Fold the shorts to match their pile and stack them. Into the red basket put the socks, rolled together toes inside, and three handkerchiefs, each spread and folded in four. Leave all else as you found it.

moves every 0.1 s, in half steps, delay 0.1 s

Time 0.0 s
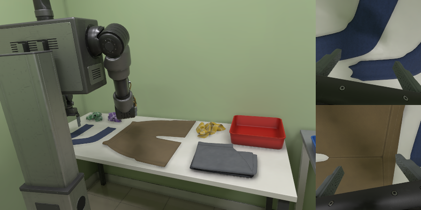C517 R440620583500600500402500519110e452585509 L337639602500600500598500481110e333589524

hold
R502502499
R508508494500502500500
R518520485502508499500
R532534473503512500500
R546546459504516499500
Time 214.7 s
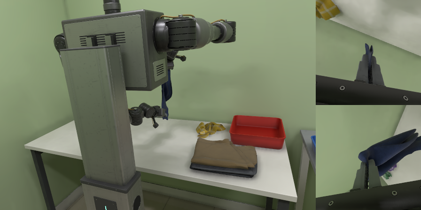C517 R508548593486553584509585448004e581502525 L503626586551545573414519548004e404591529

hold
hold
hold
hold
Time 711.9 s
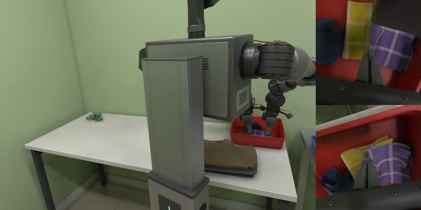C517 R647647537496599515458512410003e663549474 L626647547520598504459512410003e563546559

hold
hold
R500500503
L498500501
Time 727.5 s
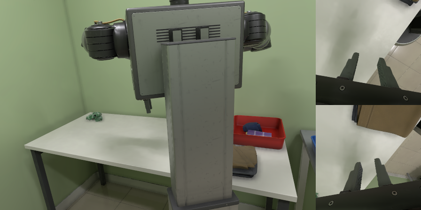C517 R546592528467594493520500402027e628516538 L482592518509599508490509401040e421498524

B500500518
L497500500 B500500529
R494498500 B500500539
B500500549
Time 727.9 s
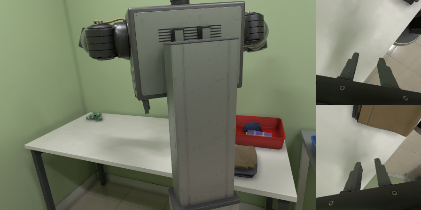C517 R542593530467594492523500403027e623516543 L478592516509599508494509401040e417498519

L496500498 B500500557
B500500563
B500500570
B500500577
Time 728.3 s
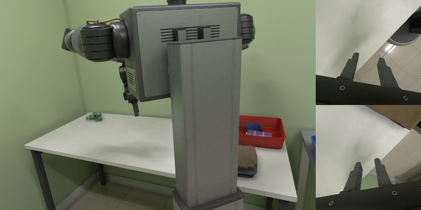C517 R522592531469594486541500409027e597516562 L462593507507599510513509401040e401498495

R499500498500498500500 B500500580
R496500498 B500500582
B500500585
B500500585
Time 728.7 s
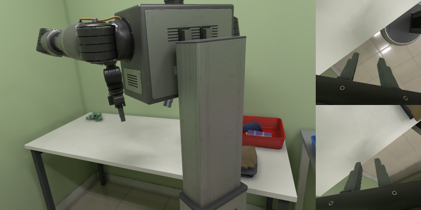C517 R502592529473594480559500419027e573516573 L448593493505599511532509406040e391498473

B500500585
R502498499 B500500582
B500500578
B500500574
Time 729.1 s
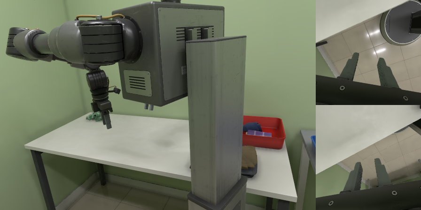C517 R478592521478594474577500436027e536516581 L435593473502599512554509416040e384498440

B500500568
B500500561
B500500553
B500500545
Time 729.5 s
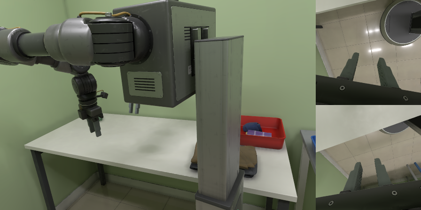C517 R458592509485594470589500454027e500516579 L427593453500599512571509430040e385498407

R503500503 B500500535
B500500525
B500500515
R504500502498502501500 L501498504 B501500506
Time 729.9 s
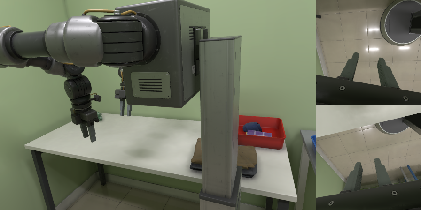C517 R452592503488594469593500462027e489516578 L425593444499599512577509437040e387498397

B505500501
R501500502 B512500499
L498502501 B521499499
B529499499
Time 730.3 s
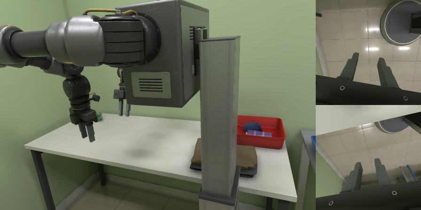C517 R449592504487594468593500462027e485516580 L423592445498599512578509438040e383498398

B536500501
B543500503
B550500501
B555500499
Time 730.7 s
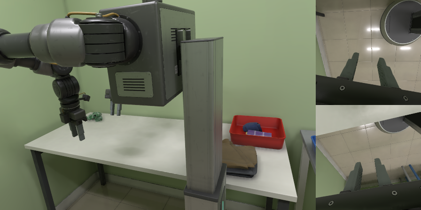C517 R436592510487594468593500462027e473516584 L410592450498599512578509438040e372498403

B560500500
B564500500
B569500500
B572500499
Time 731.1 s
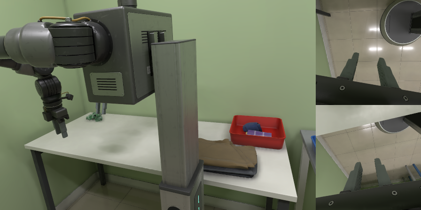C517 R414592519487594468593500462027e451516594 L388592460498599512577509437040e350498413

B573500499
B574500500
B574500500
B572500499
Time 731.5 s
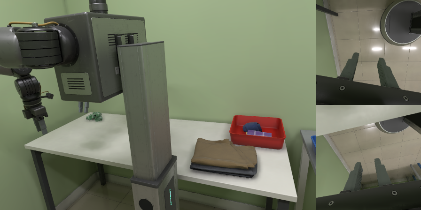C517 R386592532487594468593500462027e424516607 L360592473499599512577509437040e322498425

B572500499
B567500500
B563500500
B559500499
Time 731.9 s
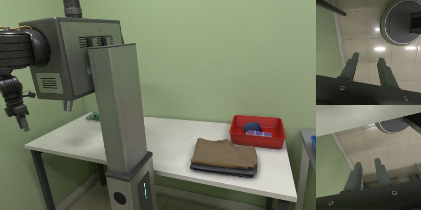C517 R359592544487594468593500462027e397516619 L333593485499599512577508437040e295498437

B554500499
B548500500
B541500500
B535500500
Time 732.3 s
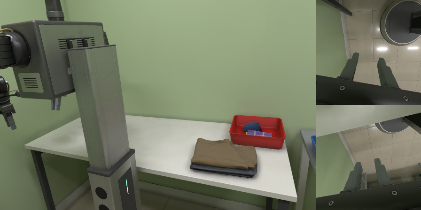C517 R338592553487594468592500462027e377516628 L312593494499599512577508437040e274498447

B526500500
B518500500
B510500500
B504500498
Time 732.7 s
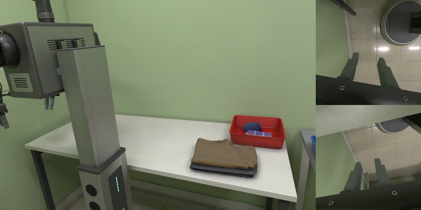C517 R327593558487594468593500462027e366516633 L301593499499599512577508437040e264498451

B501500494
B501500487
B503500480
B504500474
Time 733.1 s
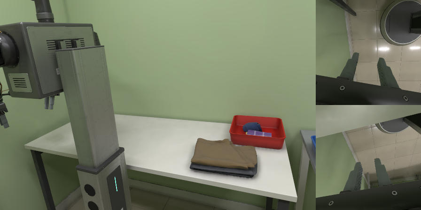C517 R329592560486594468592500460027e369516634 L301592501499599512576509435040e261498456

L498500504 B505499467
R501500502 B506499461
B507499455
B508499450
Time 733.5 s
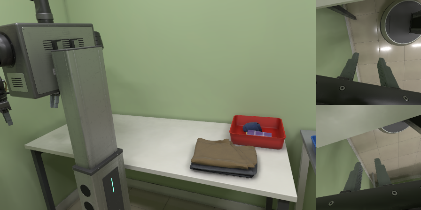C517 R334592568483594470587500451027e383516638 L301592512500599512569509428040e257498473

R501500502 L501500502 B508499444
L501500502 B509499438
B510499434
B512499430
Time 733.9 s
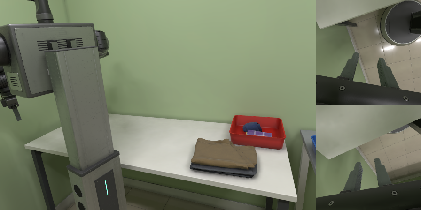C517 R344592577479594473579500439027e401516640 L303592527502599512558509419040e254498492

B512499427
B512499423
B512499418
B513498416
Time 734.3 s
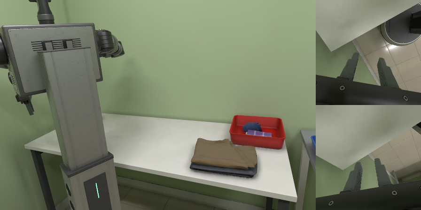C517 R364592591473594478562500422027e437516636 L312592552505599511537509407040e257498534

R503500500 B513498414
R503500500 B513498414
B514498412
B514498413
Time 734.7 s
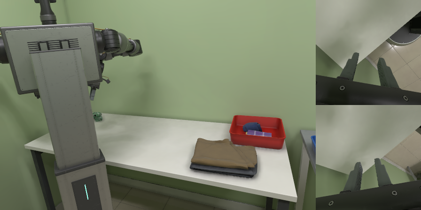C517 R384592598469594485544500410027e462516628 L325592572507599510516509402040e265498562

B513498412
B513498414
B513498414
B513498415
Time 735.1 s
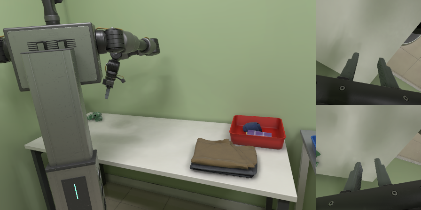C517 R408592601466594493519500402027e492516610 L344592590509599508490509401040e284498596

B512498419
B512498421
B512498424
B511498428
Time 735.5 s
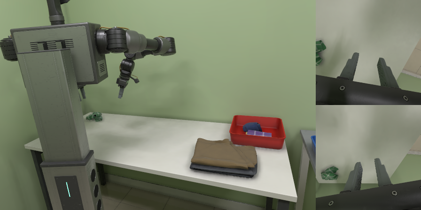C517 R434592597465594503492500400027e519516581 L370592604511599505464509407040e317498628

B510498432
B509498436
B509498441
B508498445
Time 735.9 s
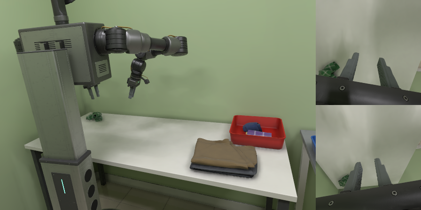C517 R452592590466594509473500404027e531516558 L390592609512599503447509416040e341498643

B507498452
R498500501 B506498457
B505498464
B504498470
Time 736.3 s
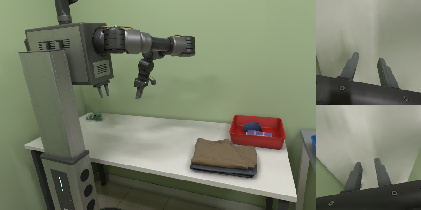C517 R462592584468594513462500408027e536516545 L403592611512599501437509423040e356498649

L497500500 B503498476
R497498500 B502498482
L497500500 B500498489
R497500503
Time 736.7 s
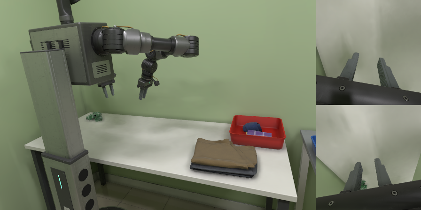C517 R467592580469594516455500411027e539516536 L411592611512599500431509428040e366498652

hold
R497500500
hold
hold
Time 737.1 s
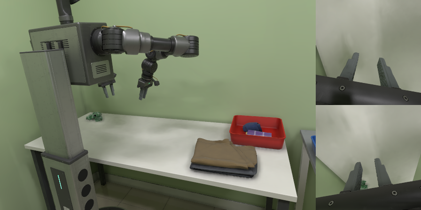C517 R467592579469594516454500411027e539516535 L411592610512599500431509428040e367498652

hold
hold
hold
L492504512501514502505 B500500500
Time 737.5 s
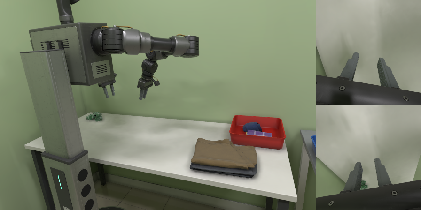C517 R467592579469594516454500411027e539516535 L411592610512599500431509428040e367498652

L485510523504528502500
L480512530505536503500
L482512531505538503500
L482512531505538503500
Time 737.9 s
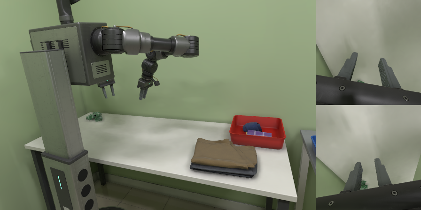C517 R467592579469594516454500411027e539516535 L408594614511599501419509442045e363499653

L482512528505538503500
L482512528505538503500
L483512530505538503500
L482512531505536503500
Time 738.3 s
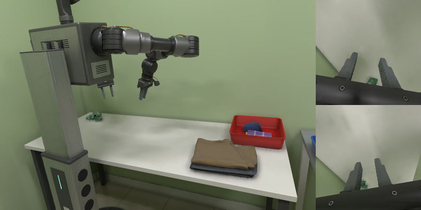C517 R467592579469594516454500411027e539516535 L405597620509600502406509466045e358500654

L482512531505536503500e480496504
L482512531505538503500
L483510530505538503500
L482510528504538505500
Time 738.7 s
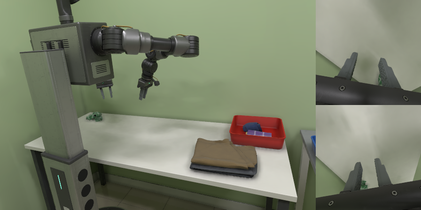C517 R467592579469594516454500411027e539516535 L401599626507600503401507492045e354500655

L482510531505536503500
L482512531505536503500
L482512531505538503500
L482512528505538503500
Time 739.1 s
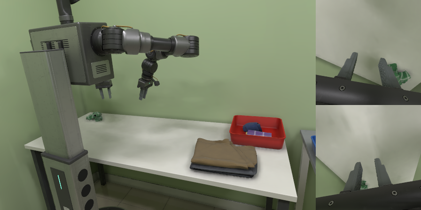C517 R467592579469594516454500411027e539516535 L398601632505600505402504517045e349501656

L482512528505538503500
L483512530505538503500
L482512531505538503500
L482514528503538503500e481498503
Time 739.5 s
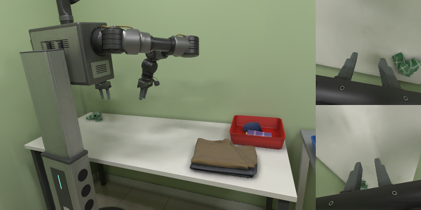C517 R467592579469594516454500411027e539516535 L394604638504600507409501542045e346502656

L485518526501538502500
L485518526500538500500
L487520524499538498500
L484518524499540498500
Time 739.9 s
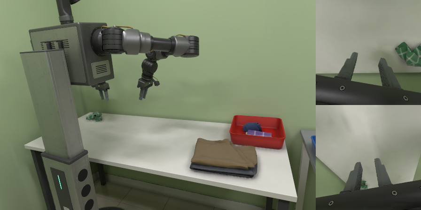C517 R467592579469594516454500411027e539516535 L391608644506600506426500567045e340503656

L484520524502540499500
L485518523502540499500
L485520526500538500500e472524498
L485518526500538500500e472522498
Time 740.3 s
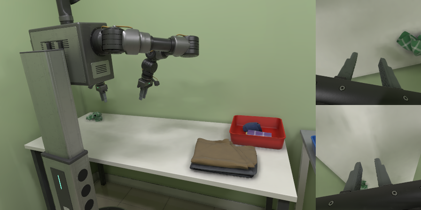C517 R467592579469594516454500411027e539516535 L388612649507600504447500585045e335505656

L484520524500540500500
L485518523500540500500
L485518523500540500500e482518497
L485520526502538499500e476520497
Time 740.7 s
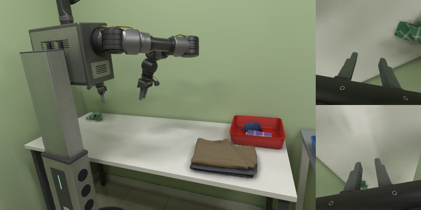C517 R467592579469594516454500411027e539516535 L385615653508600503468500595045e332507656

L484520524500540500500e479518497
L484520524500540500500
L484518524500540500500
L484518524500538500500
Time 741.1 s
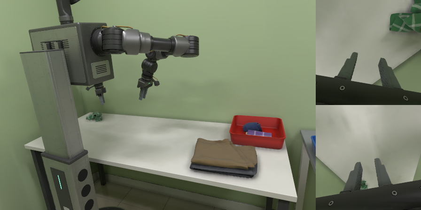C517 R467592579469594516454500411027e539516535 L382619658508600500495500600045e328511655

L487518524500538500500e496510498
L487520524503538503500e504516499
L487522524505538509500e518516500
L488522523505538512500e530512501
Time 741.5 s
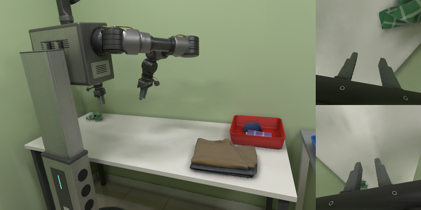C517 R467592579469594516454500411027e539516535 L379623663507600499521500598045e328513655

L488522523505538512500e526516499
L489522525506538510500e523520499
L487522524507538512500e522520498
L487522524506538513500e527520498
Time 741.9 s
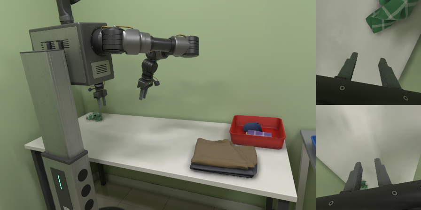C517 R468592579469594516454500411027e539516535 L377627668499600502546499589045e332516655

L489518525505536512500e517520496
L494514515504524507500
hold
hold
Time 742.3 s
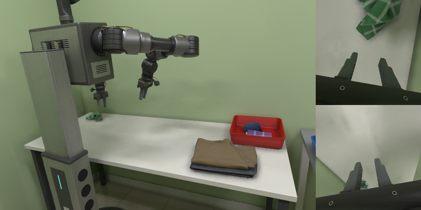C517 R467592579469594516454500411027e539516535 L375631672493600505563500578045e336520655

hold
L487518500503488503490
L477536504502476506500
L469548503504468507500
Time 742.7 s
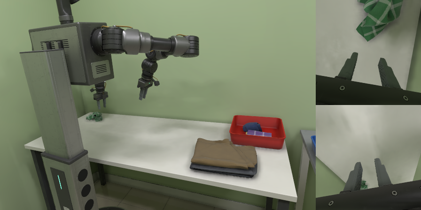C517 R467592579469594516454500411027e539516535 L373633672492599506559500581037e337520654

L471546506504468507500
L470548504505468509500
L470548504505468509500
L470546504505468509500
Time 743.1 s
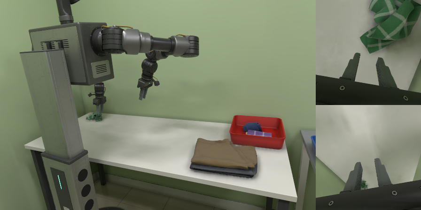C517 R467592579469594516454500411027e539516535 L367642673485599506540501592035e339528653

L473544505505470506500
L483528501504480505500
hold
L500500500
